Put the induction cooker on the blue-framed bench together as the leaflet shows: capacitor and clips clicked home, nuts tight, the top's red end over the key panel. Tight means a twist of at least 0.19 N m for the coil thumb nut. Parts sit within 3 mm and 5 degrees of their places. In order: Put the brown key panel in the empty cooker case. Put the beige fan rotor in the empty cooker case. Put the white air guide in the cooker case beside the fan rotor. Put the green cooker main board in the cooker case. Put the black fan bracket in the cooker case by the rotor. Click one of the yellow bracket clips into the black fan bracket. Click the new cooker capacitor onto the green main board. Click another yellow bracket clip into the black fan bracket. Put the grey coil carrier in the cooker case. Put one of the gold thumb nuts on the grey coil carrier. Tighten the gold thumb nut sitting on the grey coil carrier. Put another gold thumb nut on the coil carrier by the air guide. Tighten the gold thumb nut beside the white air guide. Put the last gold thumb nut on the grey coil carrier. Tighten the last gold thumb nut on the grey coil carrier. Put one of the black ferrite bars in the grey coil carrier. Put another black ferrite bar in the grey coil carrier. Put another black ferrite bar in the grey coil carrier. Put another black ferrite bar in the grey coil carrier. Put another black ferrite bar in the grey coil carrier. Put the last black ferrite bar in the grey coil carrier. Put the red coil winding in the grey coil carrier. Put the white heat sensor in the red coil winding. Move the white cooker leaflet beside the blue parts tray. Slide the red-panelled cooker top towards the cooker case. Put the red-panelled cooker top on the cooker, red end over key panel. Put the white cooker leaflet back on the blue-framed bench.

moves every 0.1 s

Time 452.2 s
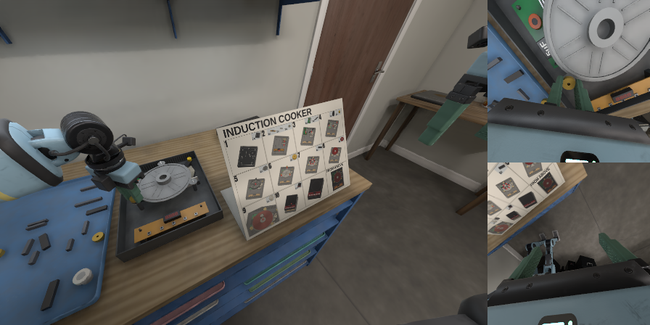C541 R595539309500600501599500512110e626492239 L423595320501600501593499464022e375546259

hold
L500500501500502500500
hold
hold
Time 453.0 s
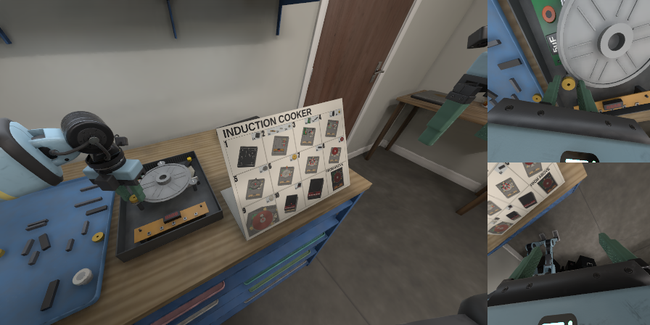C541 R595539309500600501599500512110e626492239 L423596320501600501600499506032e375546259

L500499500500446500500
L500500500500446500500e500498500
L500501500500446500500
L500500500500446500500
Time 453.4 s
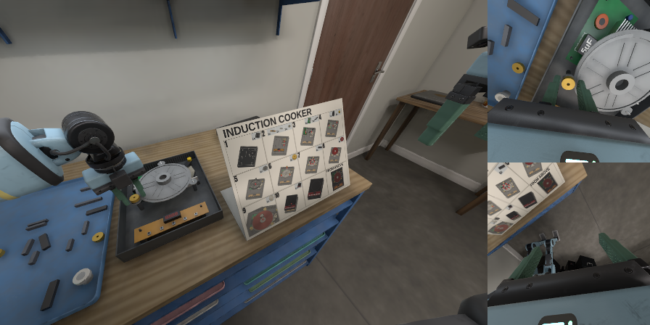C541 R595539309500600501599500512110e626492239 L423595320500600500564499576032e375545259

L500500499500445500500
L500500500500445500500e499498499
L500500500500446500500
L500499500500446500500
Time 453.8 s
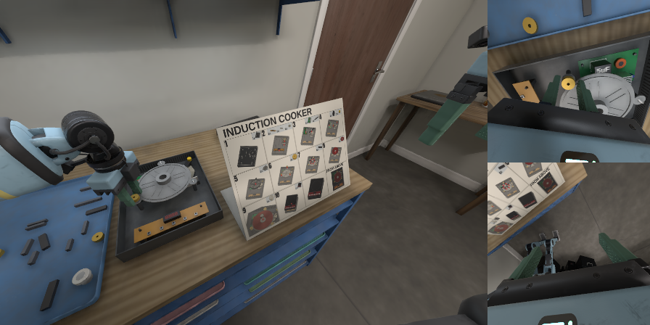C541 R595539309500600501599500512110e626492239 L423595320501600500488500599032e375545259

L500500500500446500500
L500501500500446500500
L500500500501446500500e500498500
L500500500501445500500
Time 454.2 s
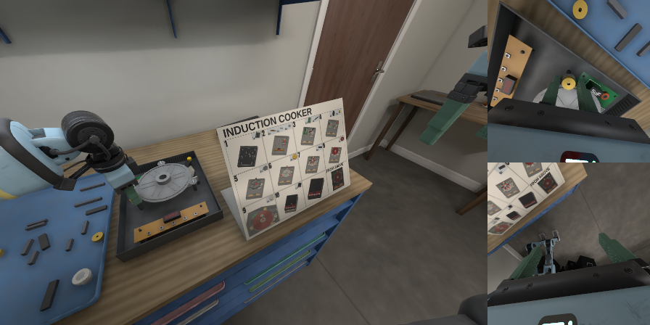C541 R595539309500600501599500512110e626492239 L423595320501600500420501560032e375545259

L500499500500445499500
L500500500500446499500
L500500500500446500500e500497500
L500500500500446500500
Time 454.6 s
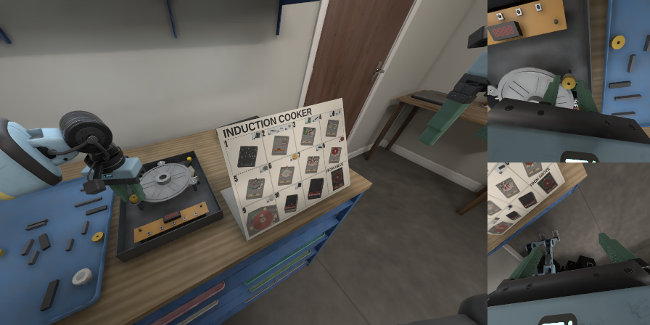C541 R595539309500600501599500512110e626492239 L423595320502600500401502483032e375545259

L501500500500445500500
L500501500500445500500
L500500500500446500500
L500500500500446500500e500497500
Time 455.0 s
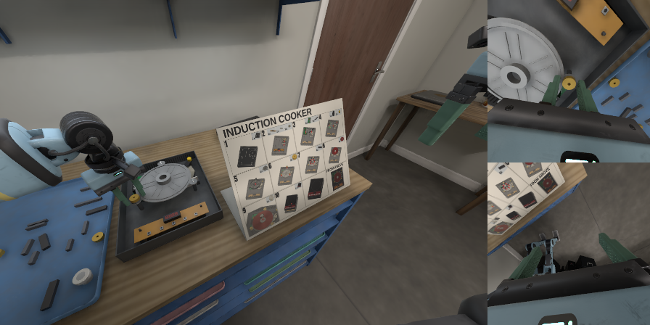C541 R595539309500600501599500512110e626492239 L423595320501600501445502417032e375546259

L500500500500446499500
L500499500500446499500
L500500500499445500500
L500500500500449500500
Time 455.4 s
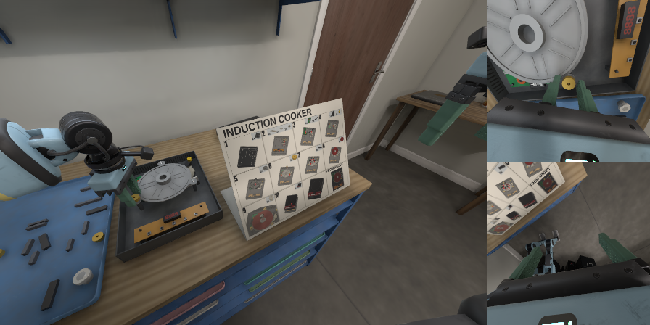C541 R595539309500600501599500512110e627492239 L423595320501600501523500403032e375545259

L500500500500468500500
L500500500
hold
L500500500500500500468
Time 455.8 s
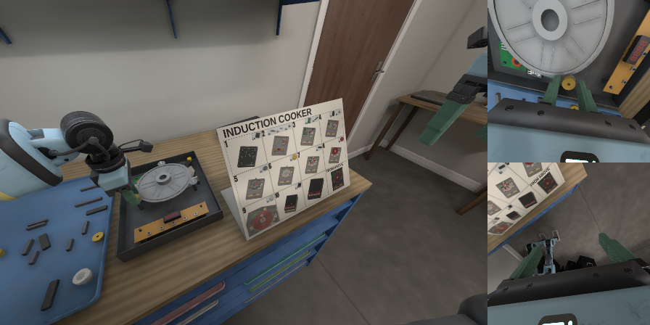C541 R595539309500600501599500512110e626492239 L423595320501600501549500413032e375546259

hold
hold
hold
L500500500500504500500
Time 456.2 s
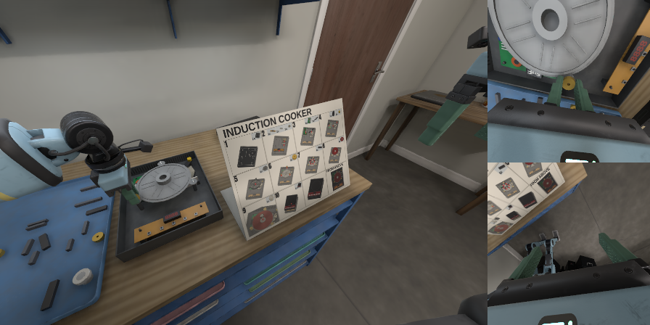C541 R595539309500600501599500512110e626492239 L423595320501600501549500413022e375546259

L500500500500523500500e500496500
L500500500500543500500
L500500500500552500500
L500500500500554500500
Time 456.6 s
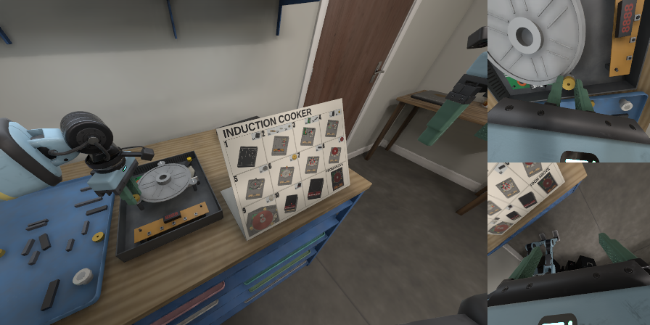C541 R595539309500600501599500512110e626492239 L423595320502600501498501400022e375545259

L500500500500554500500
L500500501500554500500
L500500501501555500500e500498500
L500500501501555500500
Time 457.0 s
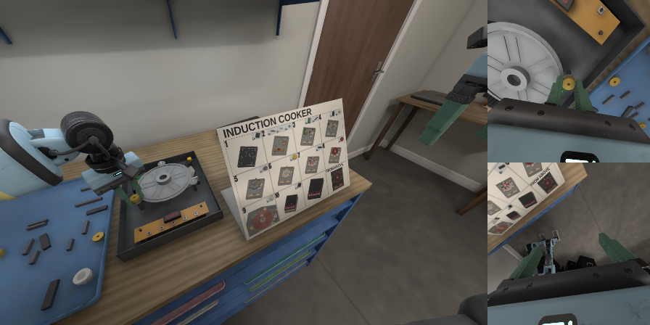C541 R595539309500600501599500512110e626492239 L423595320502600500426501433022e375546259

L500500501500554500500
L500500501501554500500
L500500501501554500500
L500500501501555500500
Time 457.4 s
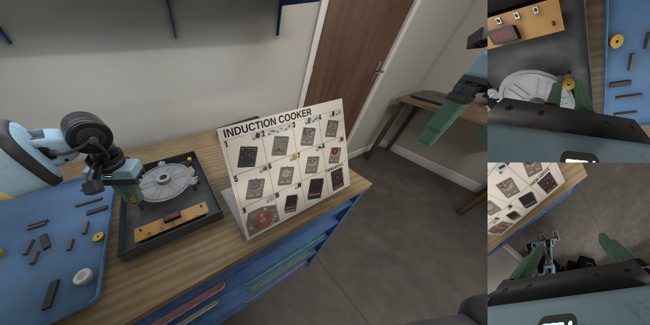C541 R595539309500600501599500512110e627492239 L423596320501600500400501507022e375546259

L500500501500555500500e500497500
L501500501500554500500
L501500501501554500500
L501500501501555500500
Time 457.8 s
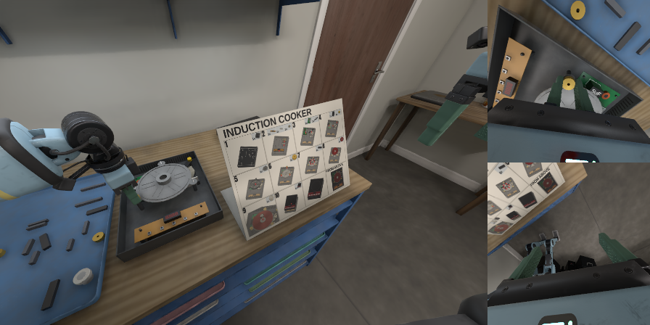C541 R595539309500600501599500512110e627492239 L423596320501600500436501577022e375546259

L501500501500555500500
L501500501500554500500
L501500501501554500500e499497499
L501500500500555500500
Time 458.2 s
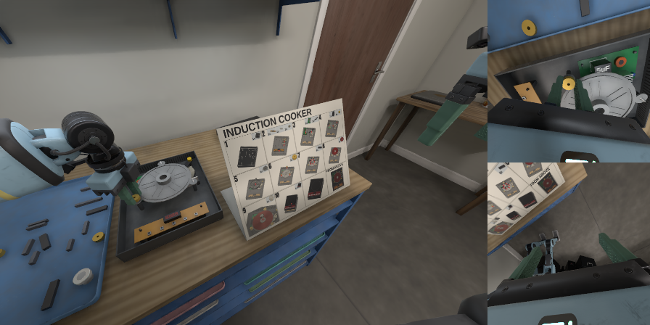C541 R595539309500600501599500512110e627492239 L423595320501600500512500599022e375545259

L501500500500555500500
L501500500500554500500
L501500500500554500500
L501500500500555500500
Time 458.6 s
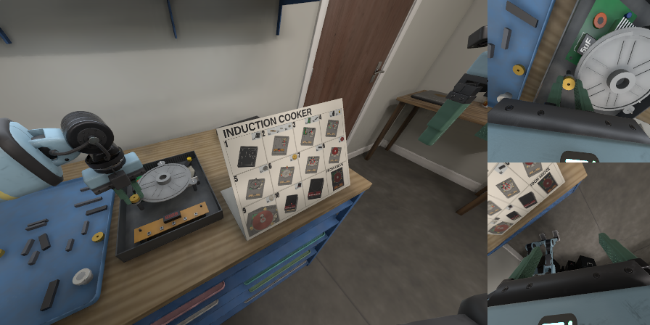C541 R595539309500600501599500512110e627492239 L423595320501600501581499559022e375546259

L501500500500554500500
L501500500500554500500e500497500
L501500500500555500500
L500499500500551500500
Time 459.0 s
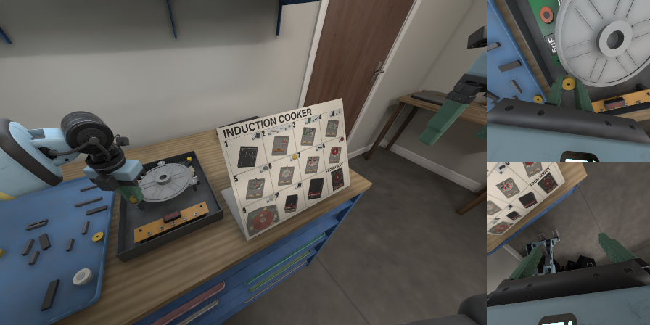C541 R595539309500600501599500512110e627492239 L423596320501600501598499482022e375545259

L500499500500532500500
hold
hold
hold
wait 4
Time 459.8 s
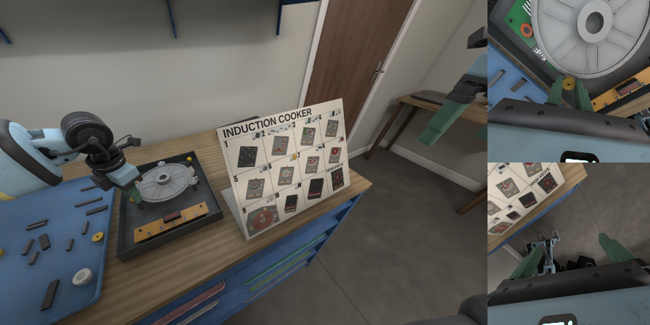C541 R595539309500600501599500512110e626492239 L423596320501600501589499455022e375546259

L500498500500478500510
L500499500500455500500
L500500499500447500500e500498500
L500501499500446500500
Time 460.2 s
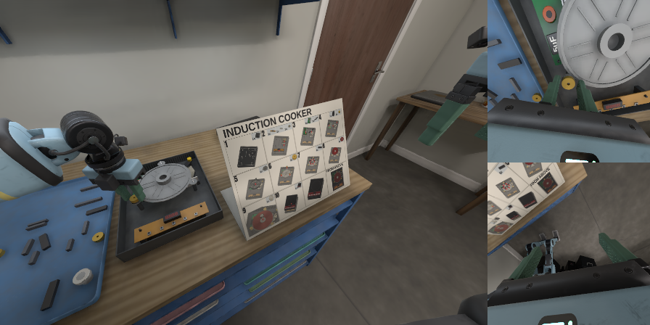C541 R595539309500600501599500512110e626492239 L423595320501600501600499506032e375546259

L500500500500446500500
L500500500500446499500
L500500500500445499500e500498500
L500500500500445499500
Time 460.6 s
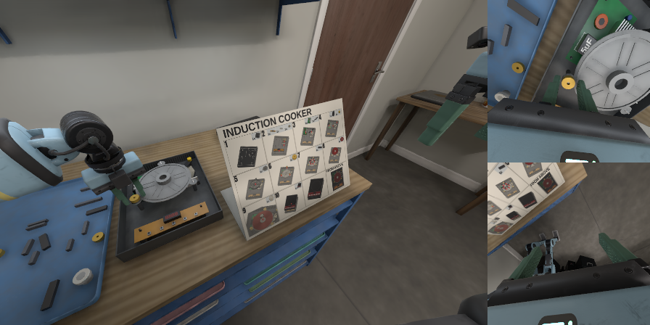C541 R595539309500600501599500512110e626492239 L423595320501600501564499577032e375545259

L500500500500446500500
L500500500499446500500
L500500500500446499500
L500500500500446499500e499498499
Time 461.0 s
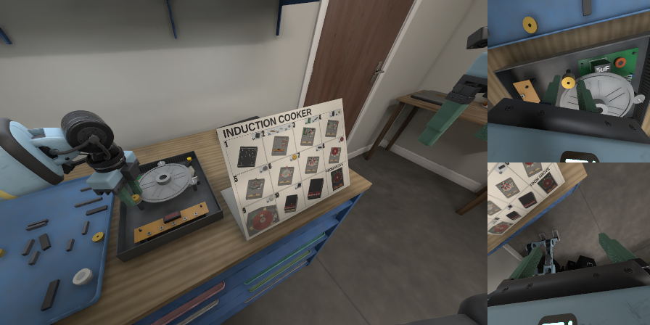C541 R595539309500600501599500512110e626492239 L423595320501600500489500599032e375546259

L500500500500446500500
L500500500500446500500
L500500500500446500500
L500500500500445500500e500498500
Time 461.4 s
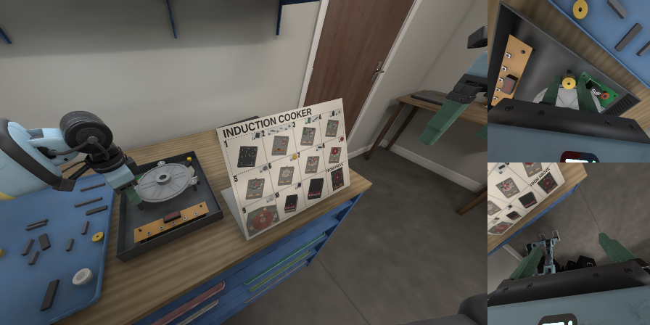C541 R595539309500600501599500512110e626492239 L423595320501600501420501560032e375546259

L500500500500445500500
L500500500500446499500
L500500500500446499500
L500500500500446500500e500497500
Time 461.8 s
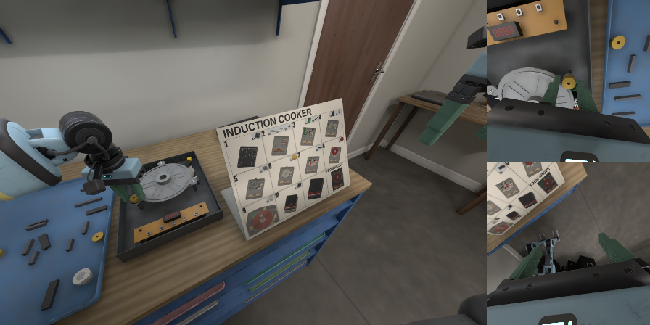C541 R595539309500600501599500512110e626492239 L423595320502600501401502483032e375546259

L500500500500446500500
L500500500500446500500
L500501500500446499500
L500500500500445499500
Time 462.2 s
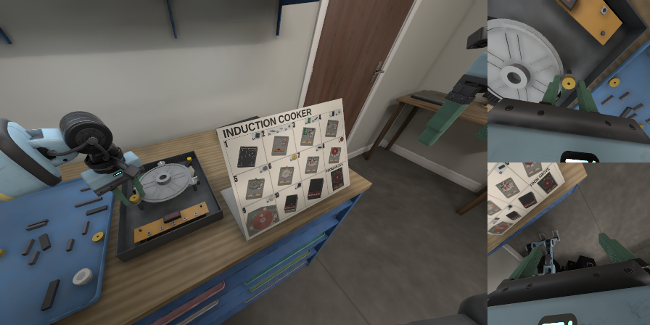C541 R595539309500600501599500512110e626492239 L423595320502600501444502417032e375545259

L500499500500445500500e500498500
L500500500499446500500
L501500500500446499500
L500500500500450499500
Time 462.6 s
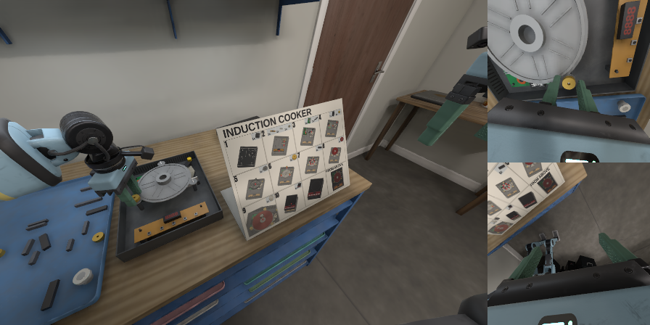C541 R595539309500600501599500512110e626492239 L423595320501600501522501402032e375545259

L499500500500468500500
L500500500
hold
L500500500500500500468
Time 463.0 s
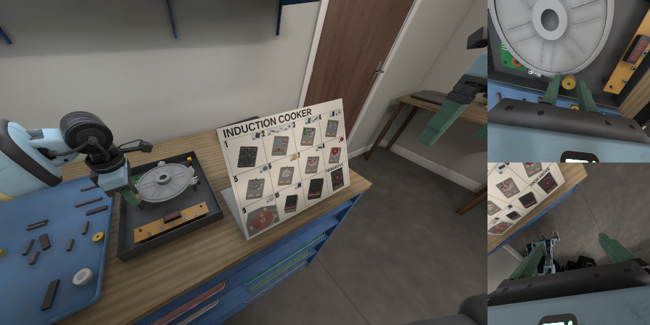C541 R595539309500600501599500512110e626492239 L423595320501600501549501413032e375546259

hold
hold
hold
L500500500500504500500
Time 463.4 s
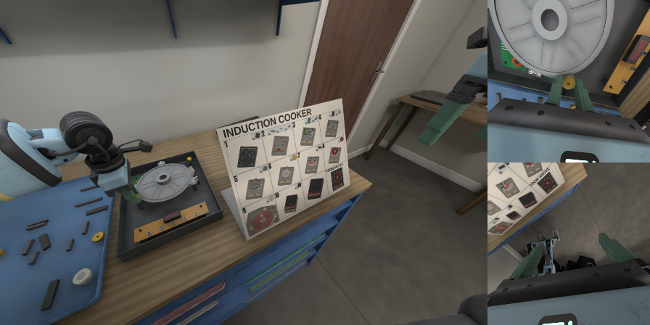C541 R595539309500600501599500512110e626492239 L423595320501600501549501413023e375546259

L500500500500523500500e499496499
L500500500500543500500
L500500500500552501500
L500500500500554501500
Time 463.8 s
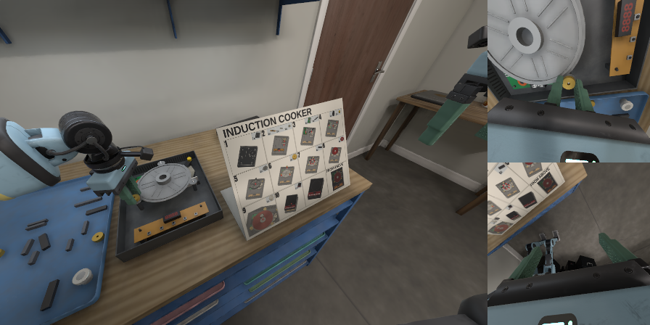C541 R595539309500600501599500512110e626492239 L423595320501600501498501400022e375545259

L500500500500554500500
L500500501500554500500
L500500501500554500500e500498500
L500500501501555500500
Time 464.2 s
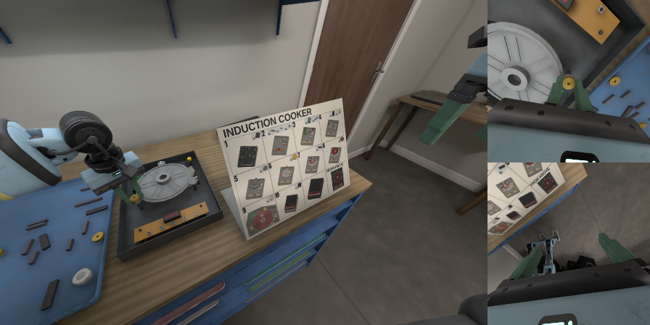C541 R595539309500600501599500512110e626492239 L423595320502600501426502433022e375545259

L500500501501555500500
L500500501501554500500
L500500501501554500500
L500500501501554500500e500498500
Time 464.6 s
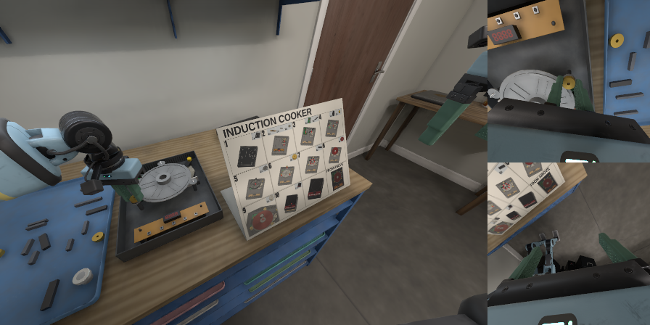C541 R595539309500600501599500512110e626492239 L423595320502600500400502508022e375546259

L500500501501554501500
L500500501501555501500
L501500501500555500500
L501500501500554500500
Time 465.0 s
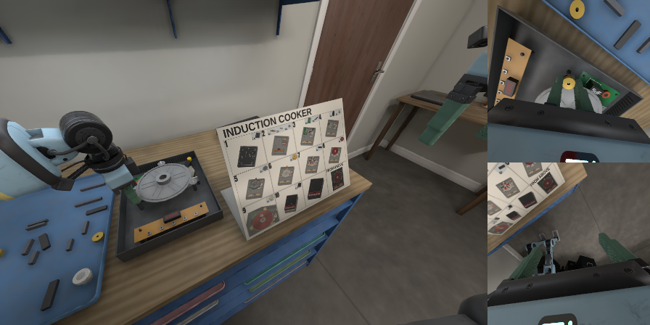C541 R595539309500600501599500512110e626492239 L423595320501600500437501578022e375545259

L501500500500554500500
L501500500500555500500e500497500
L501500500501555500500
L501500500501554500500
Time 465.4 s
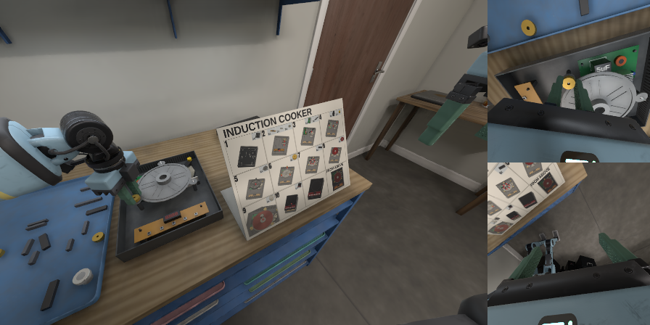C541 R595539309500600501599500512110e627492239 L423595320501600500513499599022e375545259

L501500500500554500500
L501500500500555500500
L501500500500555501500
L500500500500554501500e500497500
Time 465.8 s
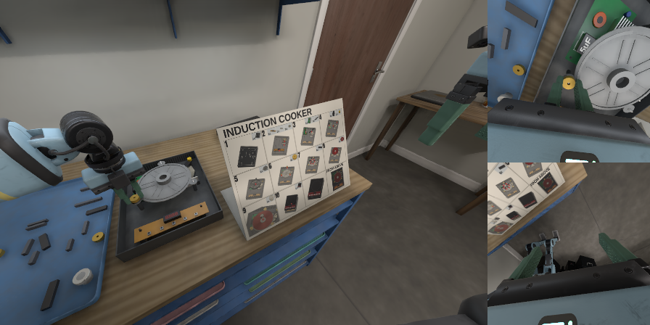C541 R595539309500600501599500512110e627492239 L423595320501600501581499559022e375546259

L500499500500554500500
L500499500500554500500
L500499500500554500500
L500499500500551500500
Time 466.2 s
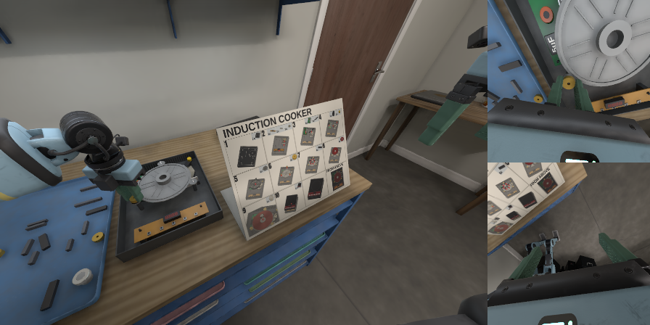C541 R595539309500600501599500512110e627492239 L423595320501600501598499482022e375546259

L500499500500532500500
L500499500500512500500
hold
hold
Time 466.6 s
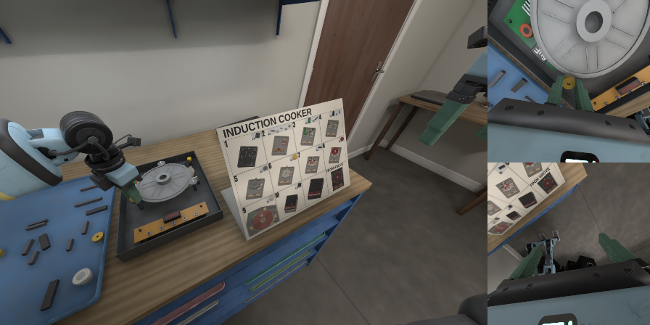C541 R595539309500600501599500512110e626492239 L423595320501600501589499454022e375546259

L500500500500477500510
L500500500500454500500e500496500
L500500500500446500500
L500500500500446500500
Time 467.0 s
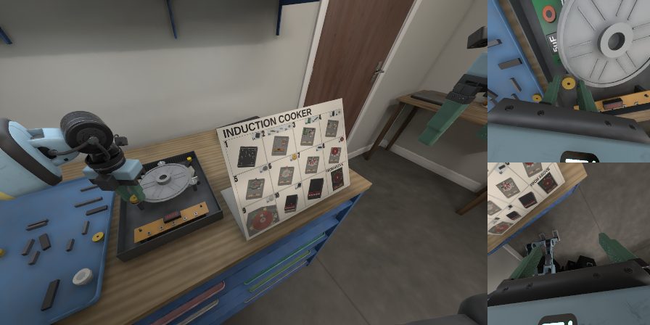C541 R595539309500600501599500512110e626492239 L423595320501600501600499506032e375545259

L500501500500446500500
L500500500500445500500
L500500500500445500500e500498500
L500500500500446499500
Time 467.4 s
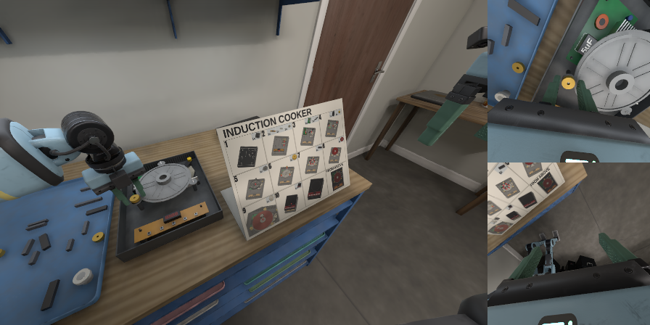C541 R595539309500600501599500512110e626492239 L423595320500600500564499577032e375545259

L500500500500446499500
L500500499500446500500
L500500500500445500500
L500500500500445499500e499498499
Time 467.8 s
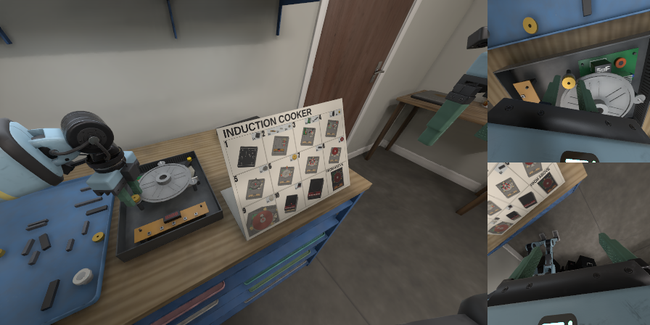C541 R595539309500600501599500512110e626492239 L423595320501600500488500599032e375546259

L500500500500446499500
L500500500500446500500
L500500500499446500500
L500500500499446500500e500498500
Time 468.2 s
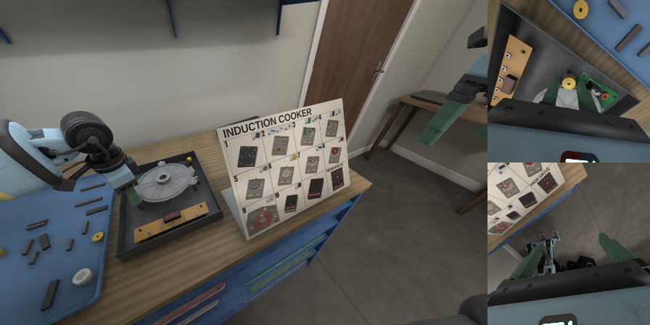C541 R595539309500600501599500512110e626492239 L423595320502600500420501560032e375546259

L500500500500446500500
L500500500500445500500
L500500500500445500500
L500500500500446500500e500498500
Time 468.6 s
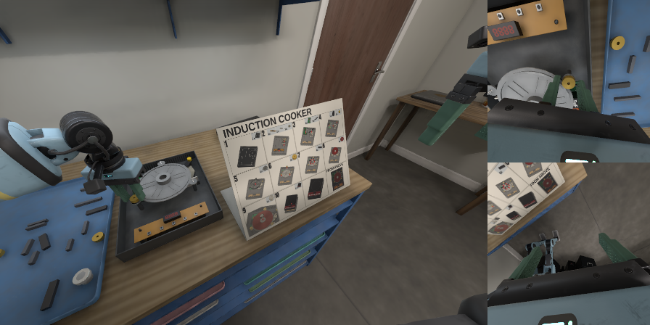C541 R595539309500600501599500512110e626492239 L423595320502600500402502482032e375546259

L501500500500446500500
L500500500500446500500
L500500500500446500500
L500500500500445499500e499498499
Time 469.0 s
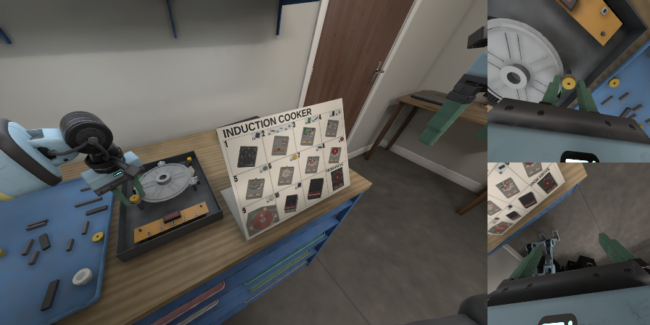C541 R595539309500600501599500512110e626492239 L423595320501600501445501417032e375545259

L500500500500445499500
L500500500500446500500
L500500500499446500500
L500500500500449500500
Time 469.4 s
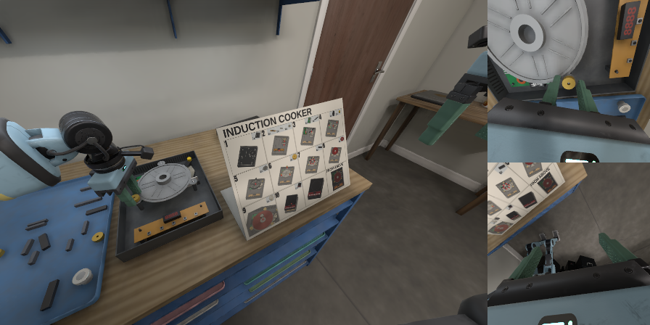C541 R595539309500600501599500512110e626492239 L423595320501600501523501403032e375545259

L500500500500468500500
hold
L500500500500498500500
L500500500500500500468
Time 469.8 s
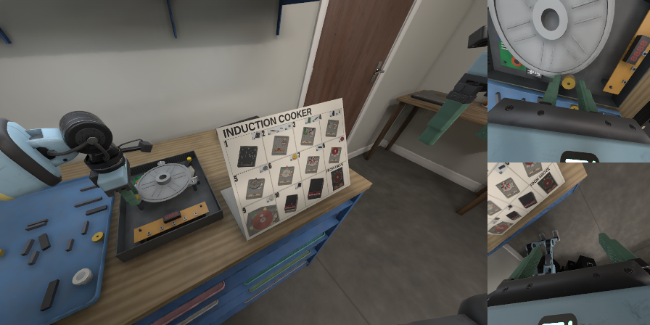C541 R595539309500600501599500512110e626492239 L423595320501600501550501413032e375545259

hold
hold
hold
L500500500500504500500
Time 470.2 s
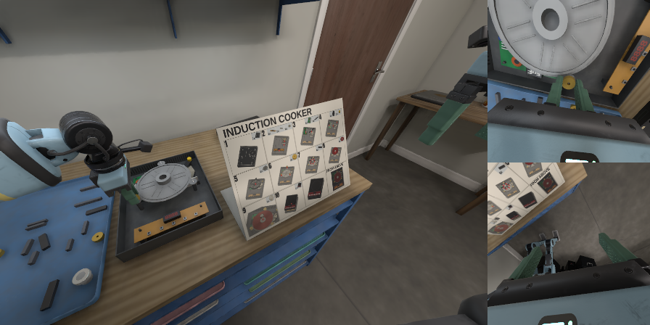C541 R595539309500600501599500512110e626492239 L423595320501600501549500413023e375545259

L500500500500522500500e500497500
L500500500500542500500
L500500500500552500500
L500500500500555500500
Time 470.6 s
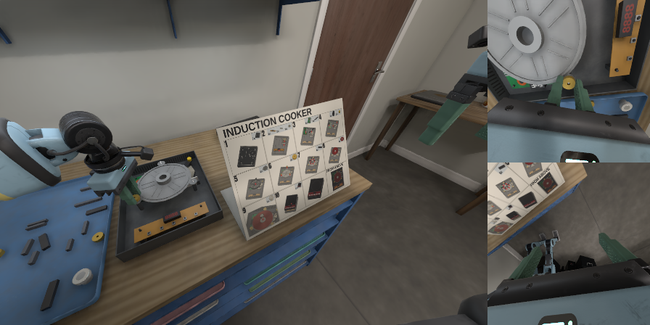C541 R595539309500600501599500512110e626492239 L423595320502600501499501400022e375545259

L500500500500555500500
L500500500500554500500e500498500
L500500501501554500500
L500500501501554500500
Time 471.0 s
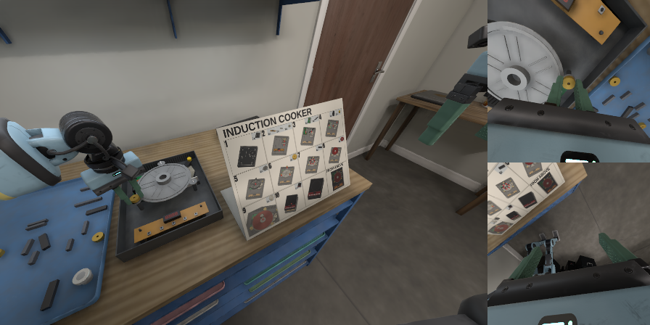C541 R595539309500600501599500512110e626492239 L423595320502600500427502432022e375545259

L500500501501555500500
L500500501501555500500
L500500501501554500500e500498500
L500500501501554500500
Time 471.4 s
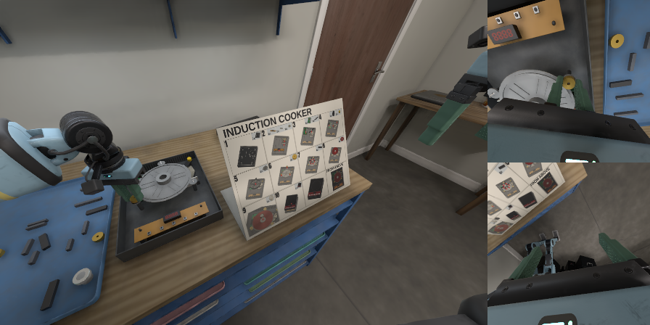C541 R595539309500600501599500512110e626492239 L423595320502600500400502507022e375545259

L500500501501554500500
L500500500501554500500
L500500500500555500500
L501500500500555500500e500498500
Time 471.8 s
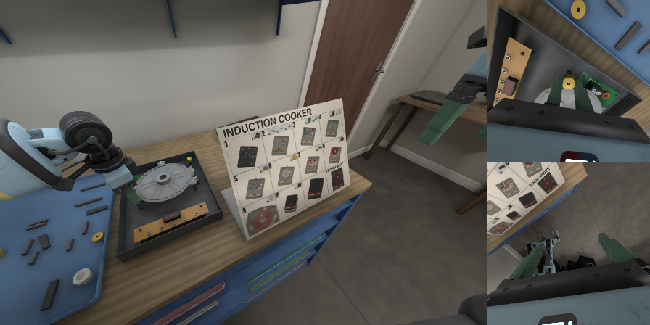C541 R595539309500600501599500512110e626492239 L423595320502600500436501577022e375546259

L501499500500554500500
L501499500501554500500
L500499500501555500500
L500499500500555500500
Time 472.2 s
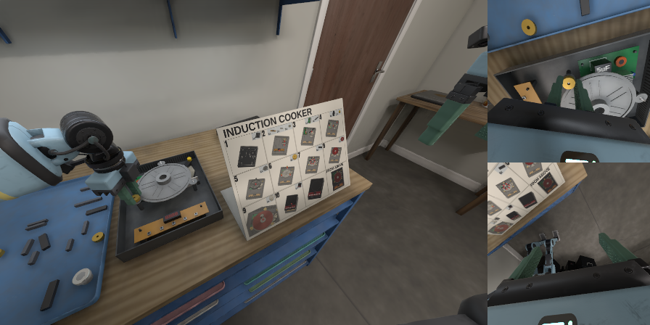C541 R595539309500600501599500512110e627492239 L423595320501600500512500599022e375546259

L500499500500554500500e500498500
L501499500500554500500
L500499500500554500500
L500499500501555500500
